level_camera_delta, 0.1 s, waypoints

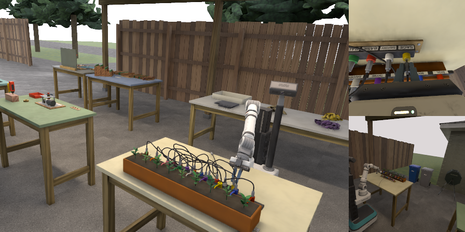R 376 736 1267, -34 79 -52, 84 0 -55, 14. Base. Camera 816, 2 29 96, 100 -6 0

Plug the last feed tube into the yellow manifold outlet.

R500509499501501499486
